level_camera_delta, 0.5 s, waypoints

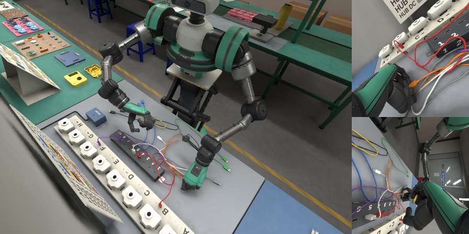R -99 637 479, 19 74 -65, 97 -3 25, 13, tips 17 27 106, 18 67 108, 6 43 75, -10 40 66, -22 39 60. L 102 799 332, 1 100 0, 56 -1 83, 2, tips 18 -34 106, 19 -58 108, 7 -44 65, -10 -41 58, -21 -40 52. Base. Camera 796, 4 74 67, 100 -6 0

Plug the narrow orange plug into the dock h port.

R500500499500500500501t500500500i500500500m500501500r500500500l500500500 L481455525518515512498t500490496i502511494m500498497r500499498l500499499 B500500500
